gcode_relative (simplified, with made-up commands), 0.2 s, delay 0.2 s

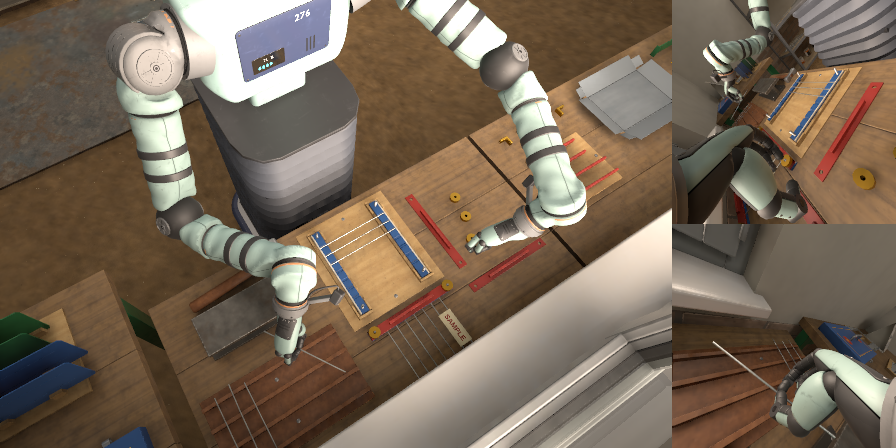R 538 -247 95, 16 10 -98, 54 -84 0, 0, tips 14 33 90, 16 43 92, 5 37 53. L 558 204 98, 0 0 -100, 21 98 0, 19, tips 14 -17 91, 14 -61 92, 5 -36 62. Base. Camera 709 -263 1001, -37 22 -90, 52 85 0

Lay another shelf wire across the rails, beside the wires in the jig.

T1 G91 G1 X-17.7 Y34.5 Z-0.2 A0.5 B-0.5 C8.4 S0.0
T2 G91 G1 X0.0 Y0.0 Z0.0 A0.0 B0.0 C0.0 S18.9
